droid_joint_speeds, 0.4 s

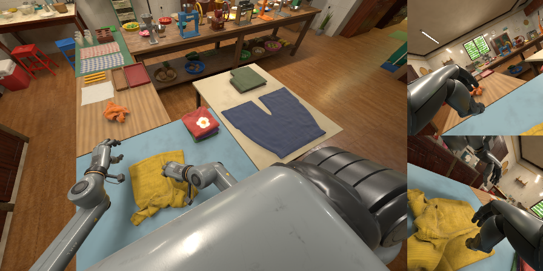R joints -35 5 -23 120 -156 43 140, 346 9 114, 19 15 -97, 76 60 24, 40, tips 17 19 124, 26 75 124, 6 75 124, -15 75 121. L joints -5 51 -36 110 -44 -22 99, 539 180 201, 53 -25 -81, -82 7 -56, 40, tips 17 -18 124, 26 -75 125, 6 -75 124, -15 -75 121. Torso joints 766. Base. Camera 113 -32 748, 49 -25 -83, -46 -89 0

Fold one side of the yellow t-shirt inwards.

[0.00, 0.00, 0.00, 0.00, 0.00, 0.00, 0.00, 0.58, 0.000, 0.000, 0.000, 0.000, 0.000, 0.000, 0.000, 0.000, 0.000, 0.000, 0.000, 0.000, 0.41, -0.09, -0.29, -0.14, 1.17, -0.73, -0.79, 0.58, 0.000, 0.000, 0.000, 0.000, 0.000, 0.000, 0.000, 0.000, 0.000, 0.000, 0.000, 0.000, 0.001, 0.000, 0.000, 0.000]
